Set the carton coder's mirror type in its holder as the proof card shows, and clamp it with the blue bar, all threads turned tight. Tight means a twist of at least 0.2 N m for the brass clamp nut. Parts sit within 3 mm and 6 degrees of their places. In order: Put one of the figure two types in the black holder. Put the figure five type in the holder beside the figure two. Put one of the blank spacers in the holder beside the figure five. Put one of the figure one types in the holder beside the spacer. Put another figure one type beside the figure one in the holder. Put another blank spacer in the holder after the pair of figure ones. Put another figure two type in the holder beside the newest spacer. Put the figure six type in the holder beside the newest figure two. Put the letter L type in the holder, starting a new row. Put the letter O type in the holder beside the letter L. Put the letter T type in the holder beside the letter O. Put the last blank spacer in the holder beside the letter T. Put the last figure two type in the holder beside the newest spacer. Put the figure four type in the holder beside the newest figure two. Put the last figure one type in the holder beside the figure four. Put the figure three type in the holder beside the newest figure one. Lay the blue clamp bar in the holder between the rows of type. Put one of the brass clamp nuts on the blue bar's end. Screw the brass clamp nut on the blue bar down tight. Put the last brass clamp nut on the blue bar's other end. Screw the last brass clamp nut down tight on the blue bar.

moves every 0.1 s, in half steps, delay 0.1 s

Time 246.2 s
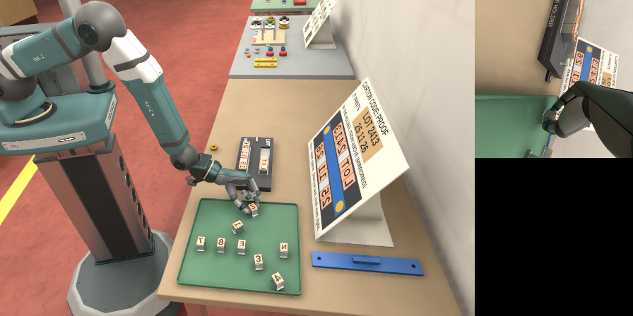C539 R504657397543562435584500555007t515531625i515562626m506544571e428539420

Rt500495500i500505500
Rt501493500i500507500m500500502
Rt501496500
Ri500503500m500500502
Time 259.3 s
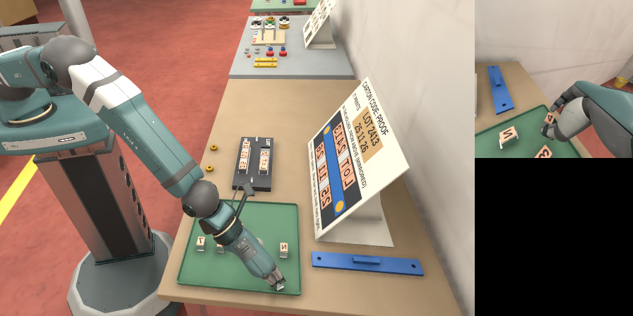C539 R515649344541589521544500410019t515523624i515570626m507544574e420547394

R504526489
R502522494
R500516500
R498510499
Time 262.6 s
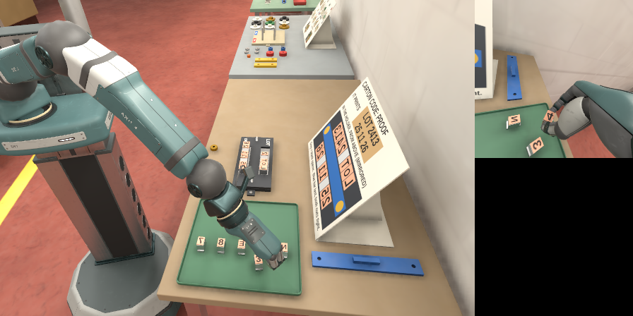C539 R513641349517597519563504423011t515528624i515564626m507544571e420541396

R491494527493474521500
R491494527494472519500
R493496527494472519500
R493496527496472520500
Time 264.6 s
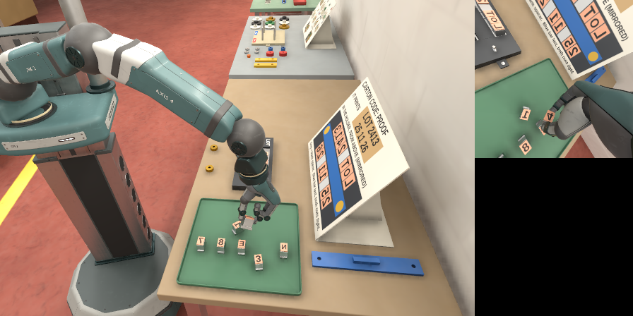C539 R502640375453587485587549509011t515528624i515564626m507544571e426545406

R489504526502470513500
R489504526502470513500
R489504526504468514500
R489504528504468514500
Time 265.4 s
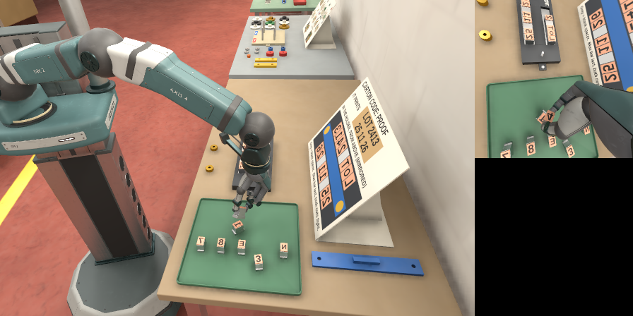C539 R497642385448579466564561546011t515528624i515564626m507544571e429549411

R489504526506468513500
R487504525506470513500
R487504525506470513500
R488504523507472511500
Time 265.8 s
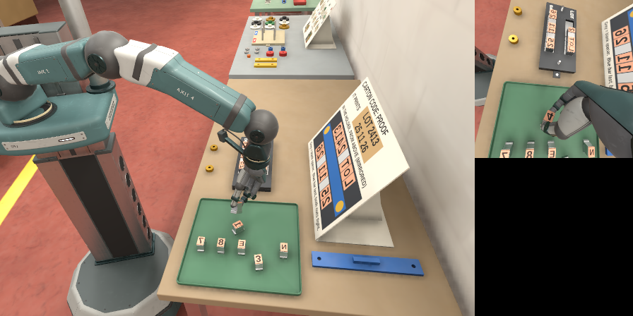C539 R495643390450576458546564561011t515528624i515564626m507544571e431551414

R492502516504482508500
hold
hold
hold
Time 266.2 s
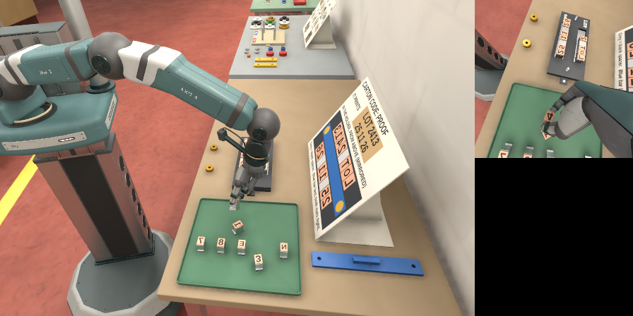C539 R494643392452575455536564567011t515528624i515564626m507544571e432553416

R495502509503488505500
R489504520508476509500
R487504525509470511500
R487502525509470511500
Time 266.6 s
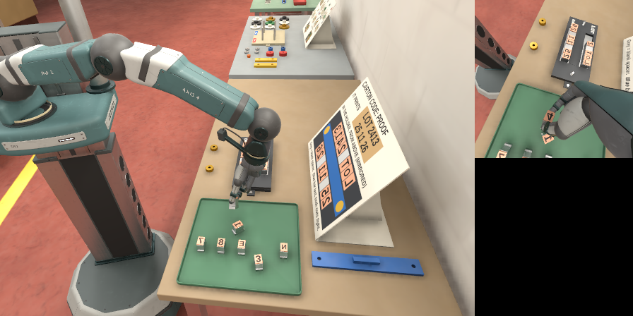C539 R493644395454574452526563573011t515528624i515564626m507544571e432554417

R486502525509470511500
R486504525511470512500
R487504525511470512500
R488504523511470510500
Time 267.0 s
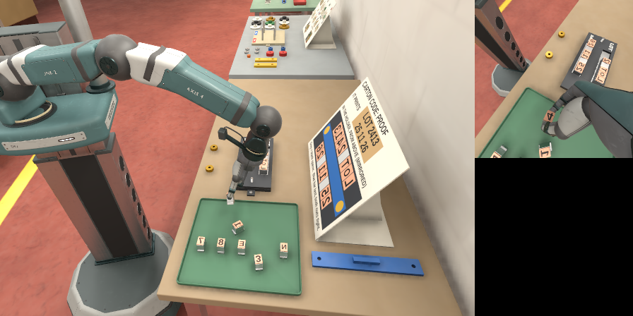C539 R490644400459574447504559581011t515528624i515564626m507544571e433555420

R486504523511470510500
R486502525513470513500
R486502525513472513500
R488504523513472511500
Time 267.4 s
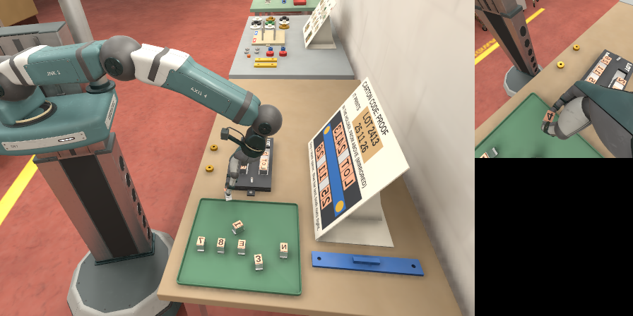C539 R488645405464576446482551584011t515528624i515564626m507544571e434557423

R486504523513472511500
R486502523515472511500
R486502523515472513500
R488504523515472511500
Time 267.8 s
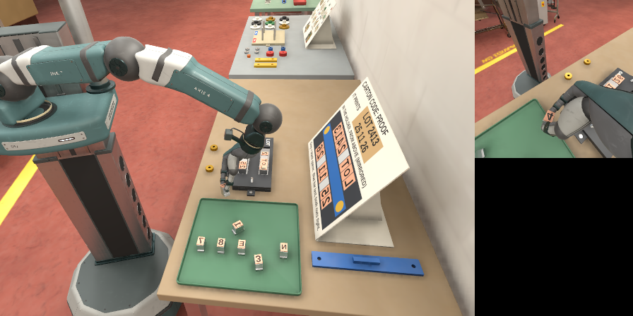C539 R485646410470579446461541582011t515528624i515564626m507544571e435558426

R488504523515474511500
R486502523515474511500
R486502523517474512500
R488502523517474512500
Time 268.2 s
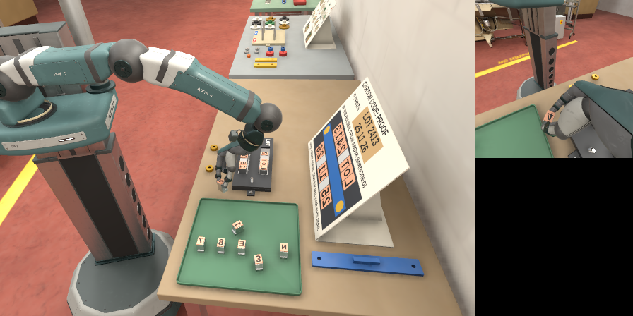C539 R483647415473582450442528577011t515528624i515564626m507544571e435560428

R488504523517474512500
R487504521517474512500
R487502521519476513500
R489502522517476512500
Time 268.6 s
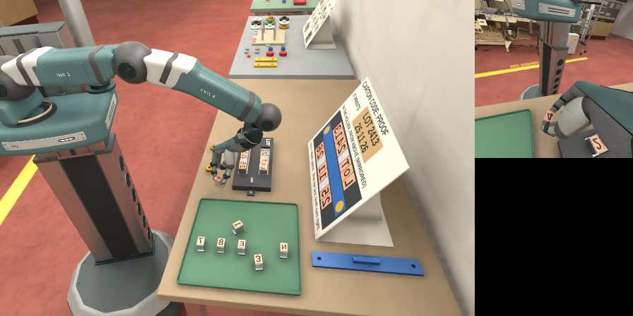C539 R480648419475586455427513567011t515528624i515564626m507544571e436563431

R491508516513482511500
R494514511510488508500
R496516507507492504500
R496516507505492504500
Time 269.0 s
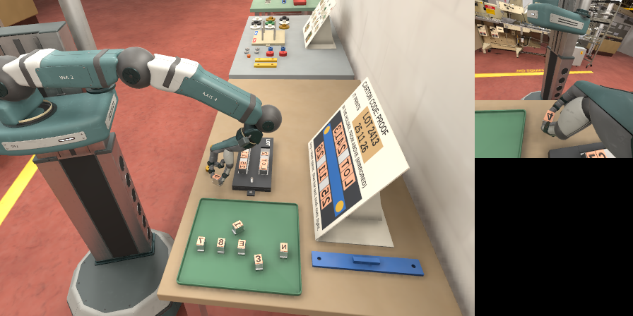C539 R479650423475588461419502558011t515528624i515564626m507544571e436567433

R496514505
R497516503502498501500
R500518500
R500518500
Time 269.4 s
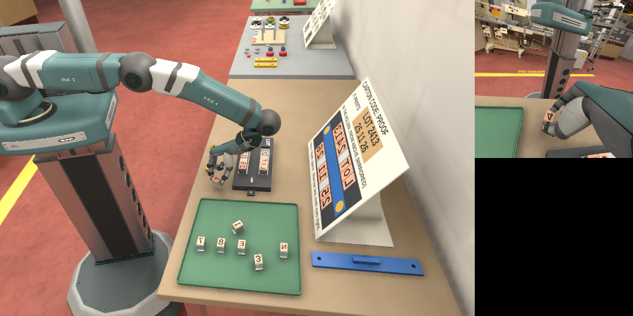C539 R478653424474589462417500556011t515528624i515564626m507544571e437570434

R500512500
R500506500
R500502500
R500502500
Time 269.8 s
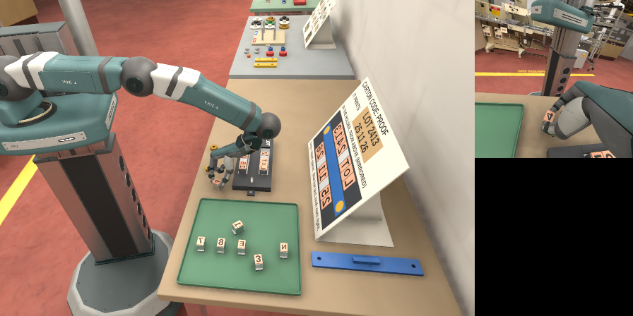C539 R478656424474589462417500556011t515528624i515564626m507544571e437573434

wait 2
Rt500503499m500500499
Rt500501500i500499500
Rt500499500i500501500m500500501
Rt500497500i500504500m500500501
Rt500495500i500505500
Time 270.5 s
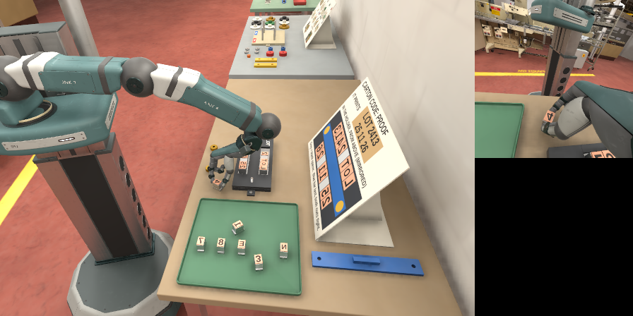C539 R478656424475589462417500556012t515527625i515564626m507544571e437573434

Rt500495500i500507500m500500501
Rt501498500i500504500m500500502
hold
R500498500i500499500
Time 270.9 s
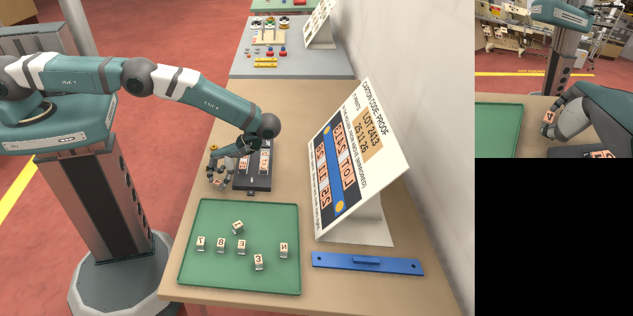C539 R478656424475589462417500556020t515523624i515571626m507544573e437573434

R500486500t500501500
R498472499497504497500t499500500i500500499
R497472501483518488500t499500500m499500501
R497480503469532479500t500499500
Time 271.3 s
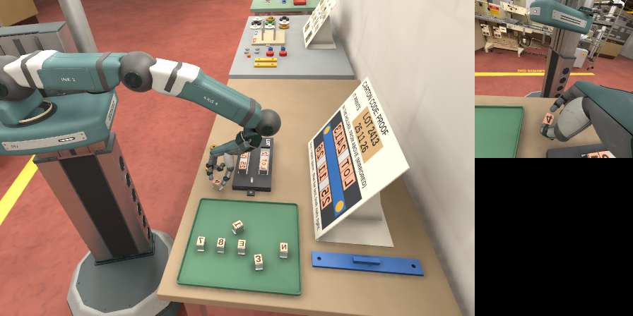C539 R478652424475588460418503558019t515523624i515570625m507544574e437570434

R499486504465542474500
R499490502463548471500t501500500
R500492500466550470500
R501494498470552471500
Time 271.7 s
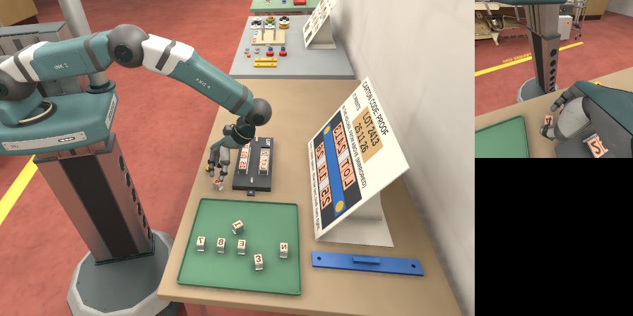C539 R478650424476581446443534575020t515523624i515571625m506544574e435554435

R501494498474554470500
R501496496476554471500
R501498496478556472500
R501500496482558471500
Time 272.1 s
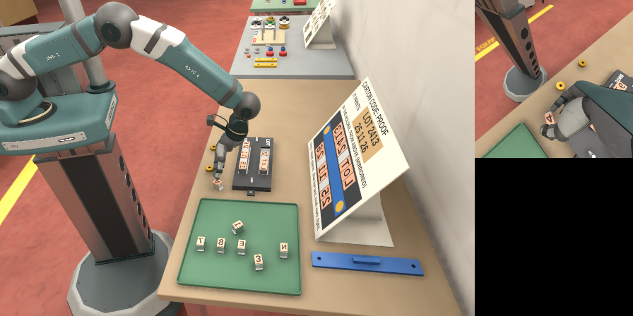C539 R478649424470575441483557581019t515523624i515571625m506544574e431542435

R504498495485558470500
R502498494487558470500
R502498494490560472500
R499500496492560472500
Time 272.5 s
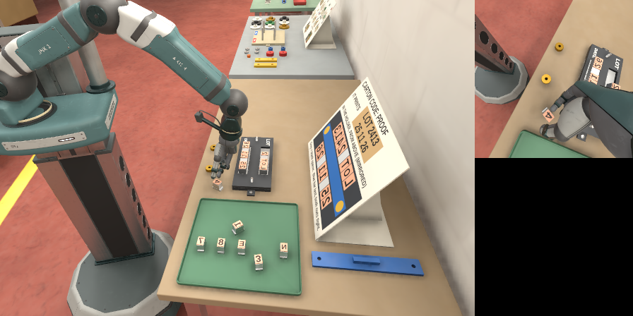C539 R479649424462576447529564571019t515523624i515571625m506544574e428533433

R499500496495560471500
R499500496499560470500
R499500496501560471500
R497500495503560472500
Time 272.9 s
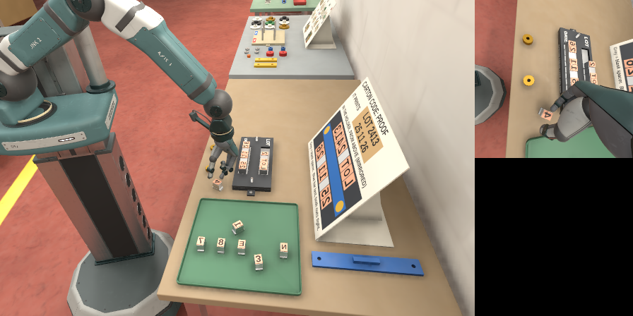C539 R479649424458583463568556548019t515523624i515571625m506544574e423526432

R497500495506560470500
R496500494508560469500
R496500494512558470500
R496500494514556469500
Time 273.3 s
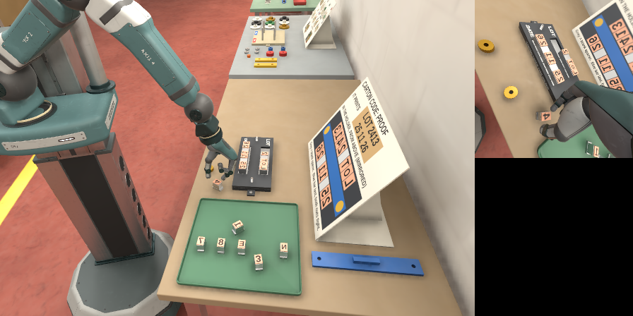C539 R478650423466593484592537515019t515523624i515571625m506544574e419520430

R494502494516556470500
R494502494519556468500
R492504493521554467500
R491504495524554466500
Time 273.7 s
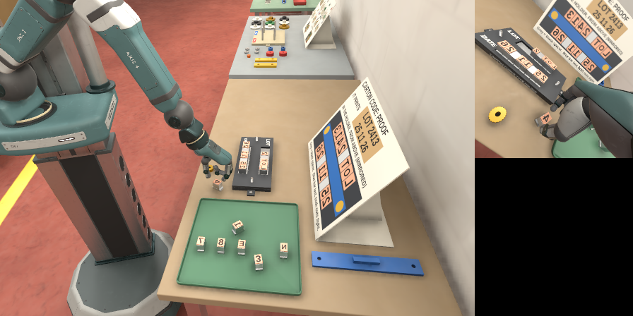C539 R478650423485599507597516480019t515523624i515571625m506544574e416516428

R491504495526552466500
R491508495527546469500
R495518496520532477500
R497528497511518487500
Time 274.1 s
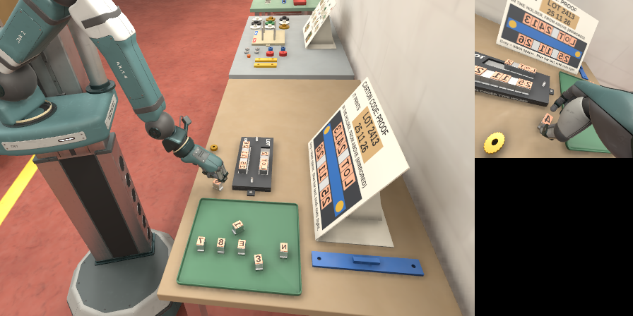C539 R478651423513596525586502449019t515523624i515571625m506544574e416517426

R499524497504508493500
R498516499t500505500i500497500
R500508500500500500500
Rt500505500i500497500
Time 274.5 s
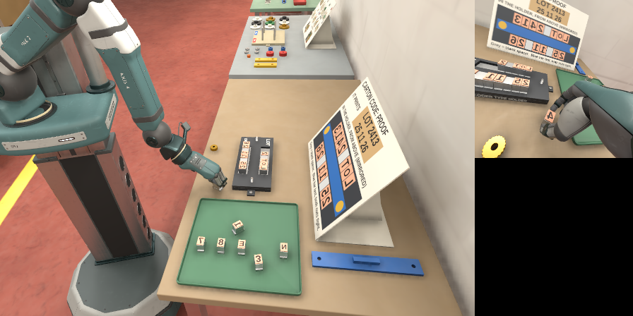C539 R478656423519594528583500444017t516525625i515569625m506544574e420522425

R500500500t500505500i500496500
Rt500504500
Rt500504500i500496500
Rt500501500i500499500
Rt500502499i500498499m500500498
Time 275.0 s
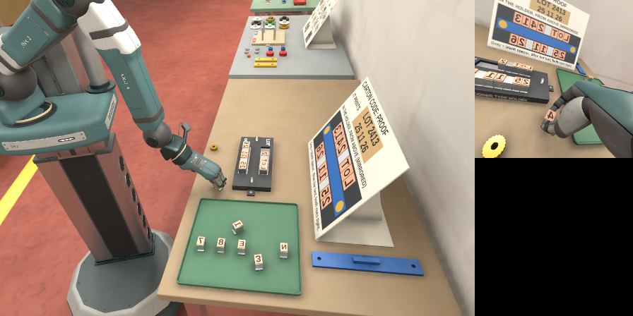C539 R478656423518594527583500444010t516530625i516567626m506544574e420522425

Rt500504499i500496499m500500497
hold
Ri500497500m500500498
hold
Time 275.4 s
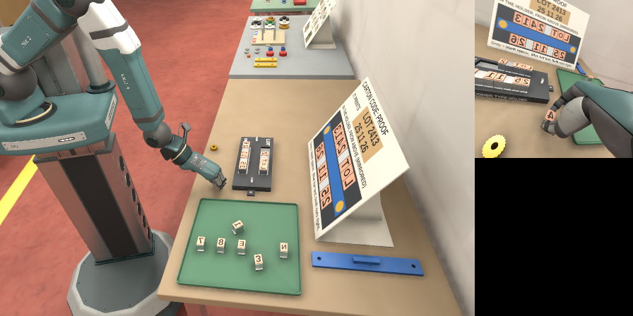C539 R478656423518594527583500444010t516530625i515566625m506544572e420522425

hold
R500502500497498501500
R500502500495494503500
R502502501492488506500
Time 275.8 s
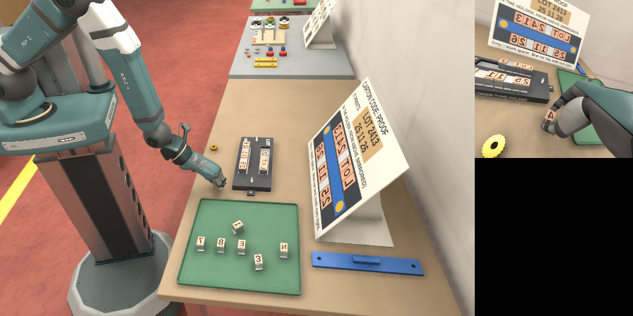C539 R478656423518595527584500445010t516530625i515566626m506544571e420522425

R503502503487482508500
R503502503482476509500
R503500503480472510500
R503500505478468510500
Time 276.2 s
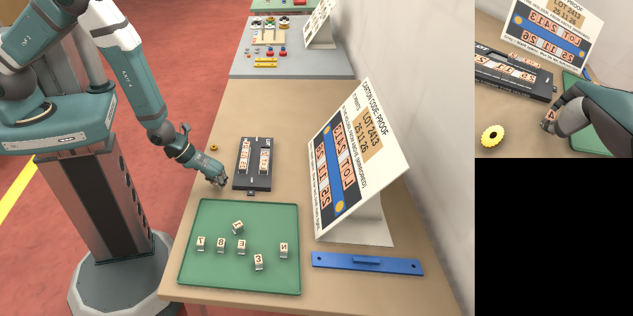C539 R478656423509598519591500458010t516531625i515566626m506544571e420522426

R501502504479470508500
R501502503486480504500
hold
R500492500
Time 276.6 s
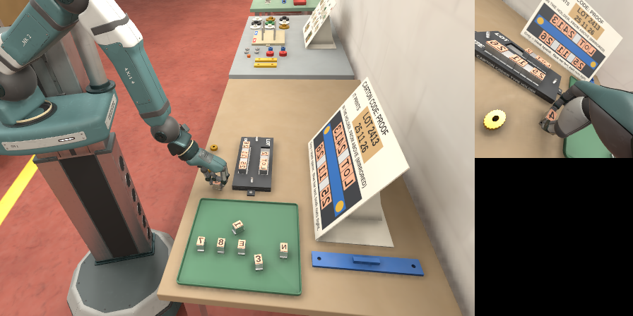C539 R478656423502600508597500474010t516531625i515566626m506544571e419521427

R500478500
R500456500
R503440503
R519442519500496500500
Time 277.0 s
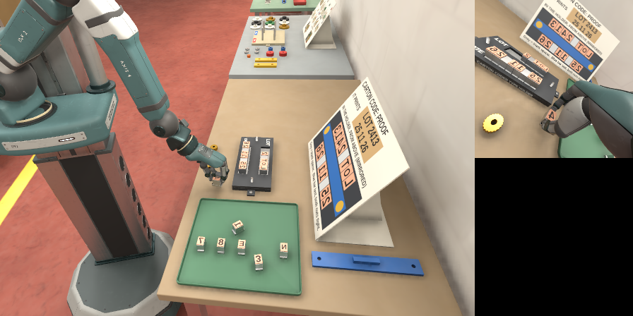C539 R478650423503600508597499474010t516531625i515566626m506544571e417518427

R542458539502492501500
R572478564502488501500
R591490581502484501500
R598496591503484499500
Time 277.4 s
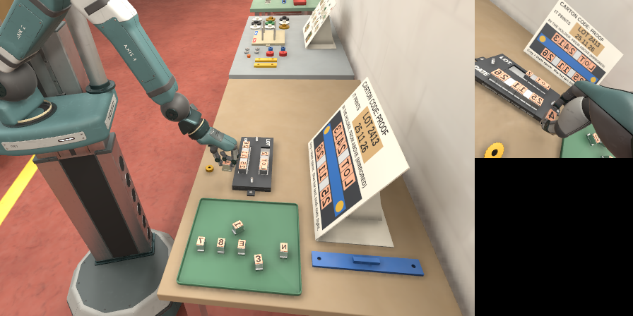C539 R488643432502600509598500481010t516531625i515566626m506544571e414514432

R600498594503486499500t499503499m500500499
R598498591503486499500
R592500585503488499500
R573510566503492499500
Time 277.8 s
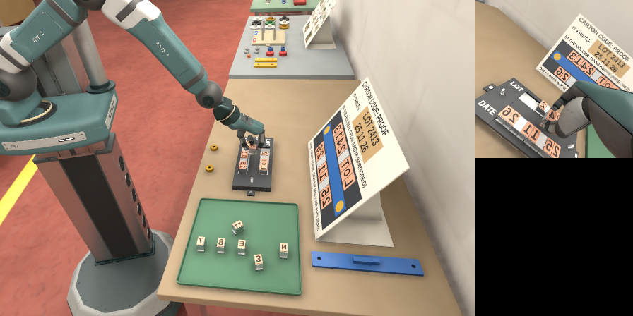C539 R509642450500599510600501491010t515531624i515566626m506544570e421522440

R549520544
R523530520
R507534504
R501526498
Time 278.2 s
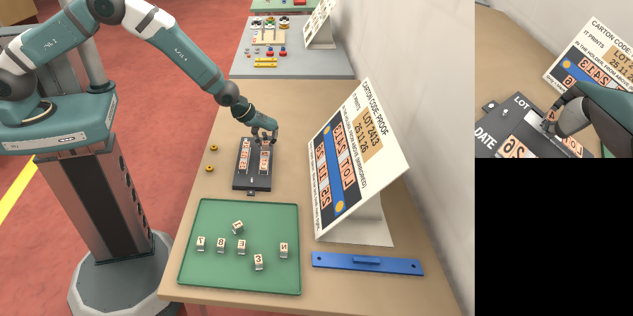C539 R518647458500599512600501494010t515531624i515566626m506544570e427532444

R499514497501500498500
hold
R498502499
hold
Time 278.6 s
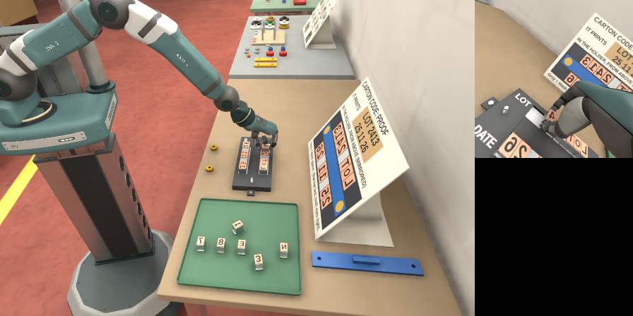C539 R518650458501599512600500494010t514531624i515566626m506544570e428534444

hold
R499498497503504497500
R497498497506508496500t501503500
R496502494506508496500
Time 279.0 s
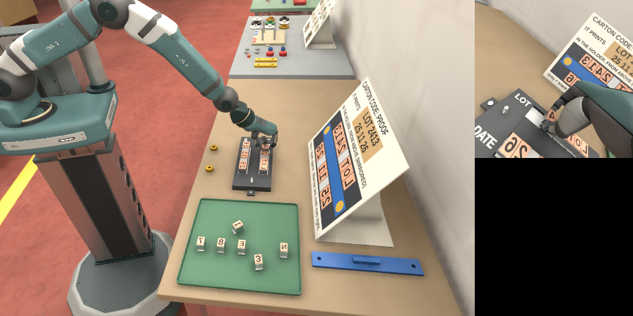C539 R518650458502599513600499492010t515531624i515566626m506544570e428534444

R498508493504506499500
R499512496
R501514498
R499512497
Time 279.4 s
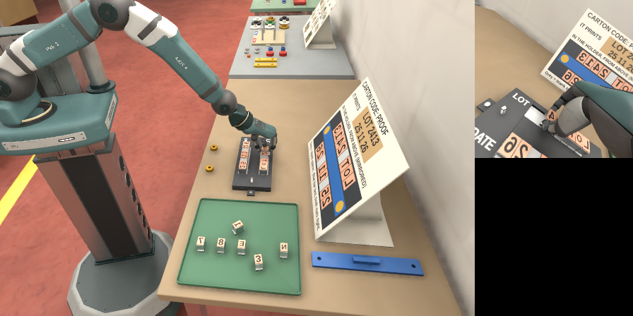C539 R517652457504599515599498488010t515530625i515566626m506544570e428535444

R501510498
R501506498500500500500
hold
hold
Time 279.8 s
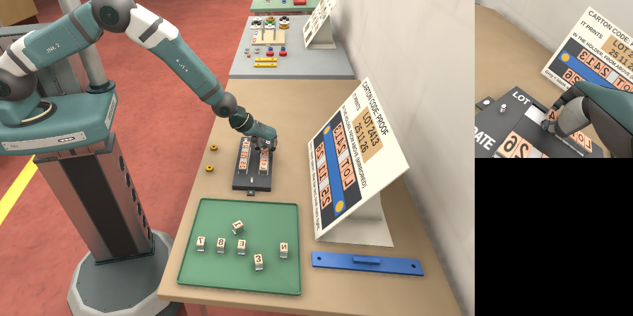C539 R517653456504599515599498488010t515530625i515566625m506544570e429536444

R499496502
R499488502
R501484503
R499486502
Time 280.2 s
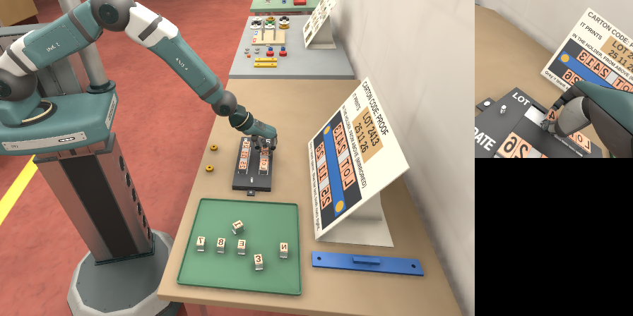C539 R518652457504599515599498488010t515530625i515566626m506544570e428535444

hold
hold
hold
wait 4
R499500504499498504500
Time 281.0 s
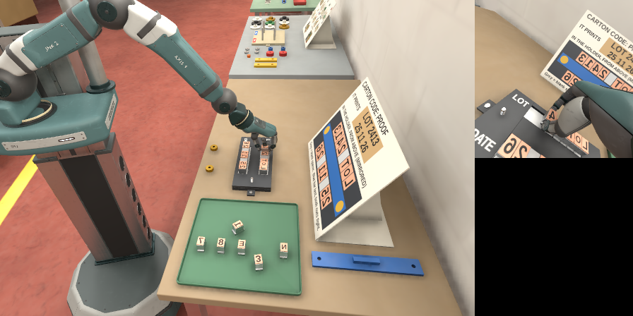C539 R517650457503599515599498488010t515530625i515566626m506544570e428534444

R500500506497494509500
R499502502
R501506498498498506500
R499512496
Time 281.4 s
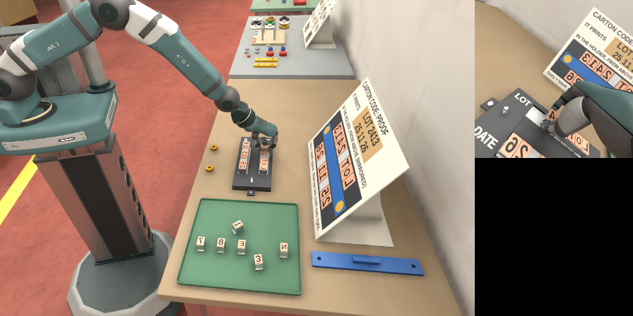C539 R517651457499599513600503490010t515530625i515566626m506544570e428535444

R499514497
R501512498
R501508496
R501506496
